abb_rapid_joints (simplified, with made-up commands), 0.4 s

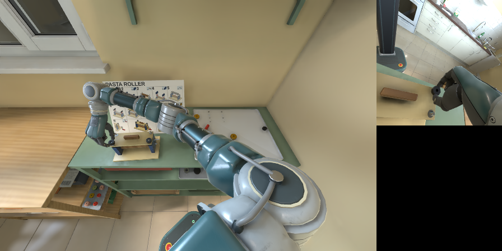R joints 69 8 -57 50 92 -100 -90, 583 32 127, 0 -2 -100, -63 77 -1, 10, tips 14 30 123, 15 65 125, 6 44 72, -10 40 64, -21 39 58. Torso joints 721. Base. Head -39 50. Camera 116 -48 618, 50 -40 -77, -63 -78 0
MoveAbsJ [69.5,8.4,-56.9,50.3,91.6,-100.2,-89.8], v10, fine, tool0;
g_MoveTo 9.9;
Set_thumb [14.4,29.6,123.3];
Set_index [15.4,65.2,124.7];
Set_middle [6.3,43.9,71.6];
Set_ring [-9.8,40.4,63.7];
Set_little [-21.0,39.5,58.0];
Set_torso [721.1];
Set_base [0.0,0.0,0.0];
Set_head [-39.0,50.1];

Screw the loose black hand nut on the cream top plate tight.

MoveAbsJ [59.5,22.4,-54.7,81.5,77.1,-74.9,-33.6], v400, fine, tool0;
g_MoveTo 0.0;
Set_thumb [17.0,42.1,120.3];
Set_index [16.7,54.1,121.6];
Set_middle [6.4,43.9,67.1];
Set_ring [-9.8,40.3,59.1];
Set_little [-20.0,39.5,55.0];
Set_base [0.0,-0.1,0.0];
